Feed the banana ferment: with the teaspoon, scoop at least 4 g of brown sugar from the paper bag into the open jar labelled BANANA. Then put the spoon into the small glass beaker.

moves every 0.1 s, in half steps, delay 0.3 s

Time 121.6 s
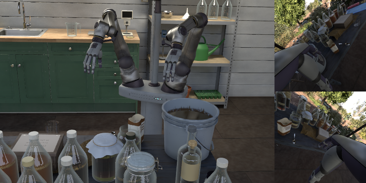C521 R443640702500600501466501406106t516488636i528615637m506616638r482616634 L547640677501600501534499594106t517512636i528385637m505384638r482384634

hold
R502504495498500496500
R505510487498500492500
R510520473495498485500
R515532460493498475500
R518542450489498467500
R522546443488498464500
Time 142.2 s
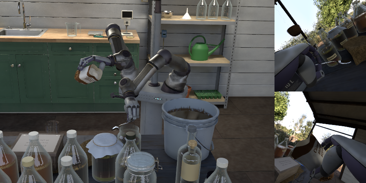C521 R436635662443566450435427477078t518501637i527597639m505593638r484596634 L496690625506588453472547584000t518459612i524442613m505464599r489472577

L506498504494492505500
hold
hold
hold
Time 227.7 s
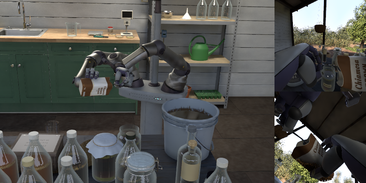C521 R448638626505511401514402490078t518501637i527597639m505593638r484596634 L483645632486566426426543552000t518459612i524442613m506463601r489472577

hold
hold
hold
hold
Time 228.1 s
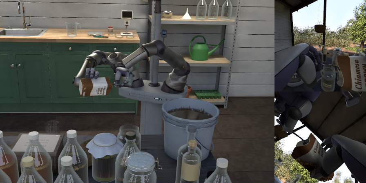C521 R448638626505511401514402490078t518501637i527597639m505593638r484596634 L483645632486566426426543552000t518459612i524442613m506463601r489472577

hold
hold
hold
hold
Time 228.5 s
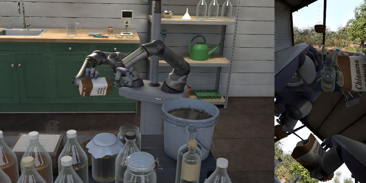C521 R448638626505511401514402490078t518501637i527597639m505593638r484596634 L483645632486566426426543552000t518459612i524442613m505463601r489472577

hold
hold
hold
hold
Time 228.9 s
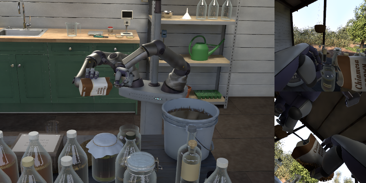C521 R448638626505511401514402490078t518501637i527597639m505593638r484596634 L483645632486566426426543552000t518459612i524442613m506463601r489472577

hold
hold
hold
hold
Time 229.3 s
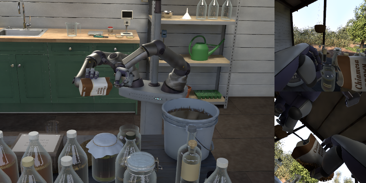C521 R448638626505511401514402490078t518501637i527597639m506593638r484596634 L483645632486566426426543552000t518459612i524442613m506463601r489472577

hold
hold
hold
hold
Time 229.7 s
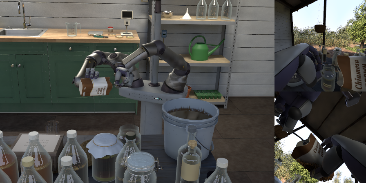C521 R448638626505511401514402490078t518501637i527597639m505593638r484596634 L483645632486566426426543552000t518459612i524442613m506463601r489472577

hold
hold
hold
hold
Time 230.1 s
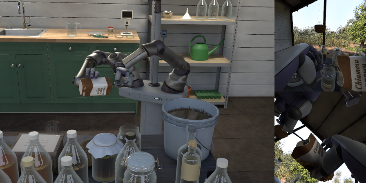C521 R448638626505511401514402490078t518501637i527597639m506593638r484596634 L483645632486566426426543552000t518459612i524442613m505463601r489472577

hold
hold
hold
hold
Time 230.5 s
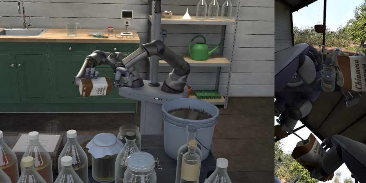C521 R448638626505511401514402490078t518501637i527597639m505593638r484596634 L483645632486566426426543552000t518459612i524442613m506463601r489472577

hold
hold
hold
hold
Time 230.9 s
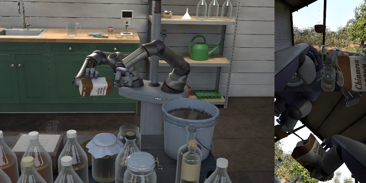C521 R448638626505511401514402490078t518501637i527597639m506593638r484596634 L483645632486566426426543552000t518459612i524442613m506463601r489472577

hold
hold
hold
hold
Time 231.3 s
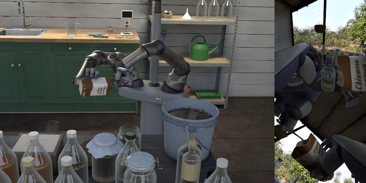C521 R448638626505511401514402490078t518501637i527597639m506593638r484596634 L483645632486566426426543552000t518459612i524442613m506463601r489472577

hold
hold
hold
hold
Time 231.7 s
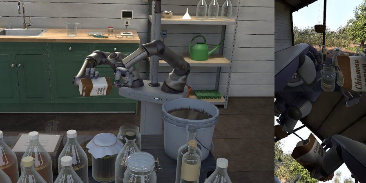C521 R448638626505511401514402490078t518501637i527597639m505593638r484596634 L483645632486566426426543552000t518459612i524442613m506463601r489472577

hold
L505500502500498500500
L510500507497496499500
L517500512495492498500
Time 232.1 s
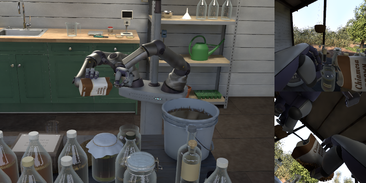C521 R448638626505511401514402490078t518501637i527597639m505593638r484596634 L483645632486566426426543552000t518459612i524442613m505463601r489472577

L523500516494490496500
L531500519493488494500
L535500519490486493500
L536504510491486495500
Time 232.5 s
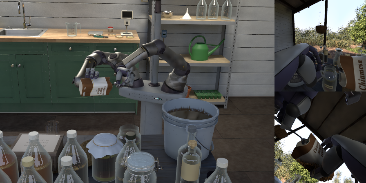C521 R448638626505511401514402490078t518501637i527597639m505593638r484596634 L484645633488565425425544550000t518459612i524442613m505463601r489472577

L537512498494490496500
L537520480496494495500
L535524466
L533528456
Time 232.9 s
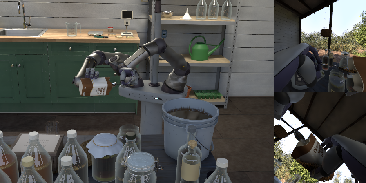C521 R448638626505511401514402490078t518501637i527597639m506593638r484596634 L492645637498559420423550539000t518459612i524442613m506463601r489472577

L532530450
L531532448500502500500
L531530448
L528528447500502500500
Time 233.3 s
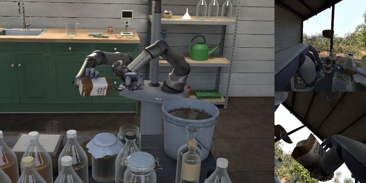C521 R448638626505511401514402490078t518501637i527597639m505593638r484596634 L500650630502558419423553536000t518459612i524442613m506463601r489472577

L525528449499502498500
L522526448501502497500
L518522448503502496500
L514520449503502496500
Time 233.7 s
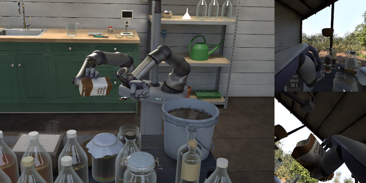C521 R448638626505511401514402490078t518501637i527597639m505593638r484596634 L507656619501558419423553537000t518459612i524442613m505463601r489472577

L516520449502502495500
L514520449502502495500
L512520450503500496500
L510516456503500496500
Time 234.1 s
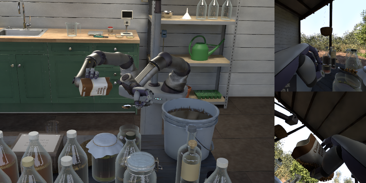C521 R448638626505511401514402490078t518501637i527597639m505593638r484596634 L511662608501560420425554539000t518459612i524442613m506463601r489472577

L508512465
L504508476499502498500
L504506485
L503502492499500498500
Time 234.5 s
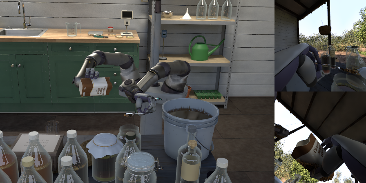C521 R448638626505511401514402490078t518501637i527597639m505593638r484596634 L514666597503562421427555541000t518459612i524442613m506463601r489472577

hold
hold
hold
hold
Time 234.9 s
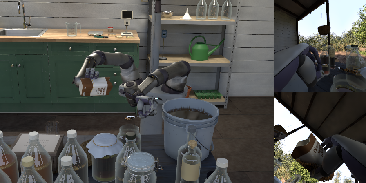C521 R448638626505511401514402490078t518501637i527597639m506593638r484596634 L515667593504562422428556541000t518459612i524442613m505463601r489472577

hold
hold
hold
hold
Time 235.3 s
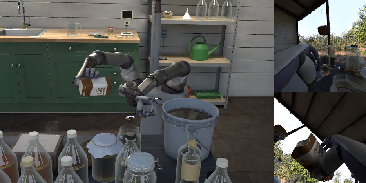C521 R448638626505511401514402490078t518501637i527597639m505593638r484596634 L515667593504562421428556541000t518459612i524442613m505463601r489472577

hold
hold
hold
hold
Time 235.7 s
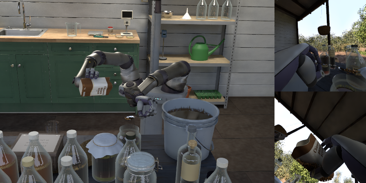C521 R448638626505511401514402490078t518501637i527597639m506593638r484596634 L515667593504562421428556541000t518459612i524442613m505463601r489472577

hold
hold
hold
hold
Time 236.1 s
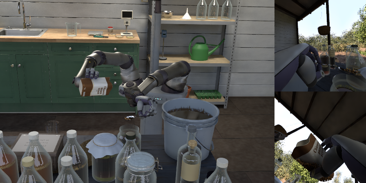C521 R448638626505511401514402490078t518501637i527597639m505593638r484596634 L515667593504562421428556541000t518459612i524442613m505463601r489472577

hold
hold
hold
hold
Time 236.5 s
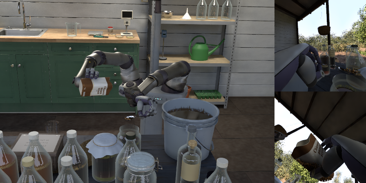C521 R448638626505511401514402490078t518501637i527597639m505593638r484596634 L515667593504562421428556541000t518459612i524442613m506463601r489472577

hold
hold
hold
hold
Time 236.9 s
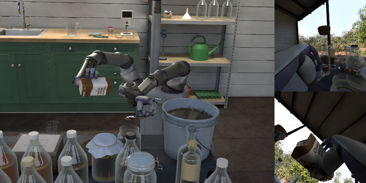C521 R448638626505511401514402490078t518501637i527597639m506593638r484596634 L515667593504562421428556541000t518459612i524442613m506463601r489472577

hold
hold
hold
hold
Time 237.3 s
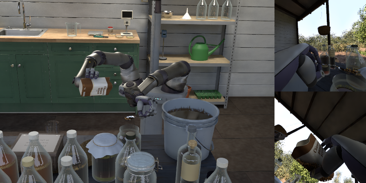C521 R448638626505511401514402490078t518501637i527597639m506593638r484596634 L515667593504562421428556541000t518459612i524442613m505463601r489472577

hold
hold
hold
hold
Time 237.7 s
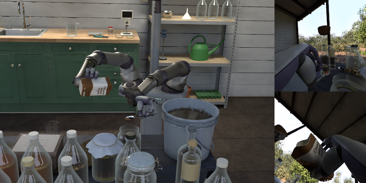C521 R448638626505511401514402490078t518501637i527597639m506593638r484596634 L515667593504562421428556541000t518459612i524442613m505463601r489472577

hold
hold
hold
hold
